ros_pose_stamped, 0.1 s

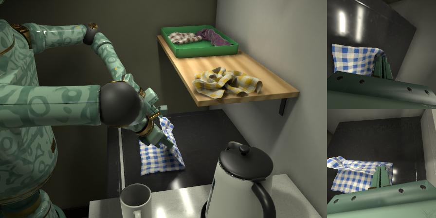R 525 -3 104, 65 17 -74, 26 -97 0, 2. L 533 223 89, 63 3 -78, 78 -2 63, 2. Base. Camera 348 -768 679, 18 86 -48, 98 -21 -1
right_pose: {position: {x: 0.5252, y: -0.0030, z: 0.1045}, orientation: {x: -0.925, y: -0.121, z: -0.356, w: 0.048}}
right_gripper: {position: 0.0017}
left_pose: {position: {x: 0.5331, y: 0.2227, z: 0.0888}, orientation: {x: 0.671, y: 0.663, z: 0.247, w: 0.223}}
left_gripper: {position: 0.0019}
base: {forward: 0.0000, left: 0.0000, turn_left: 0.000}

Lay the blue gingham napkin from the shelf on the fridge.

right_pose: {position: {x: 0.4977, y: -0.0030, z: 0.0947}, orientation: {x: -0.936, y: -0.094, z: -0.339, w: 0.034}}
right_gripper: {position: 0.0025}
left_pose: {position: {x: 0.5094, y: 0.2216, z: 0.0791}, orientation: {x: 0.671, y: 0.664, z: 0.243, w: 0.225}}
left_gripper: {position: 0.0049}
base: {forward: 0.0002, left: 0.0000, turn_left: 0.000}
